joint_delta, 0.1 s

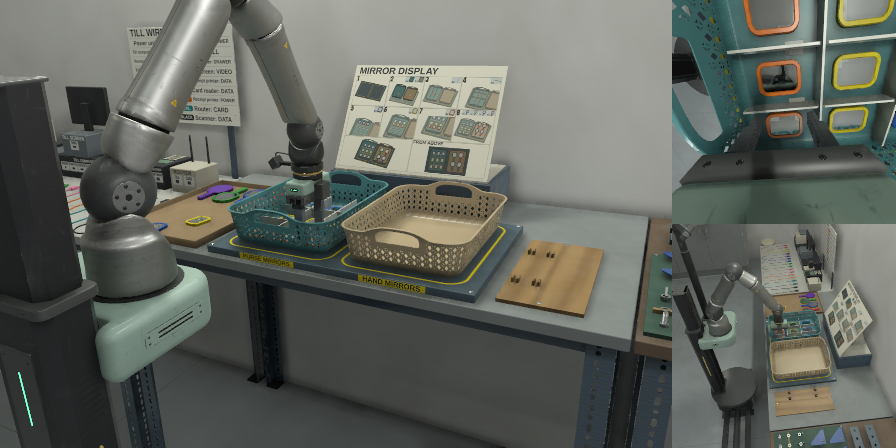R joints 27 29 16 121 -15 31 -89, 459 -94 35, 1 0 -100, 100 0 1, 65. Torso joints 517. Base. Camera -582 -751 479, 82 47 -33, 48 -87 -4

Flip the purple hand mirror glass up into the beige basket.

R487473518484540544536467 B500500500
